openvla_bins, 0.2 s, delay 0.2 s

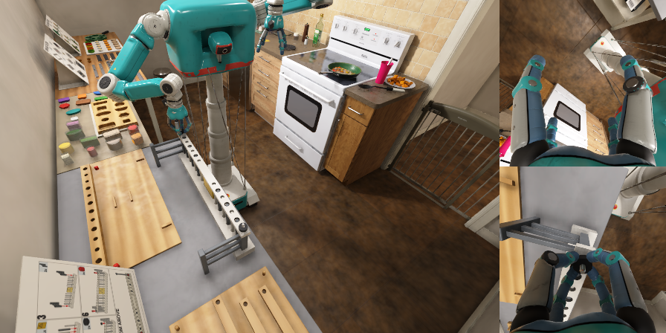R -312 -163 1038, -3 72 69, 100 0 5, 20, tips 0 -17 123, 17 0 122, 0 17 122, -17 0 122. L 100 -531 1023, -3 72 69, -85 35 -39, 126, tips 0 73 123, 73 0 123, 0 -73 123, -73 0 123. Base. Camera 764, 3 -72 -69

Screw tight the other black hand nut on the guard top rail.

128 128 128 129 118 118 16 128 118 133 141 128 134 127 141 134 114 128 134 128 128 128 128 128 128 255 128 128 128 128 128 128 128 128 128 128 128 128 128 128 128
